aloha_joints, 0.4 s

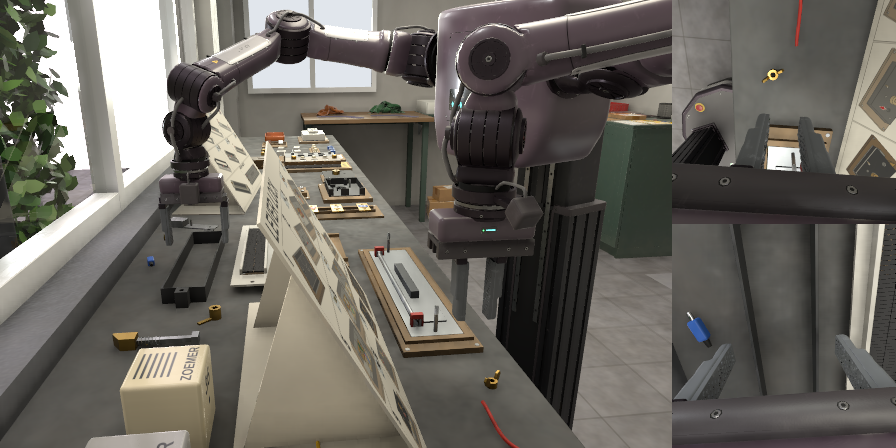R joints 103 30 -123 70 -68 20 63, 591 -248 876, 0 0 -100, -92 39 0, 95. L joints 118 67 -124 122 -77 4 30, 392 292 910, 0 0 -100, 92 -39 0, 27. Torso joints 702. Base. Camera 808 706 1191, -46 -84 -30, -88 48 -1
[2.062, 1.165, -2.169, 2.135, -1.349, 0.078, 0.521, 0.24, 1.795, 0.525, -2.151, 1.221, -1.188, 0.341, 1.107, 0.86, 0.702, 0.000, 0.000, 0.000]

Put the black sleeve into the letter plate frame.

[2.064, 1.168, -2.169, 2.137, -1.350, 0.079, 0.520, 0.24, 1.725, 0.446, -2.158, 1.145, -1.136, 0.337, 1.135, 0.86, 0.701, 0.000, 0.000, 0.000]
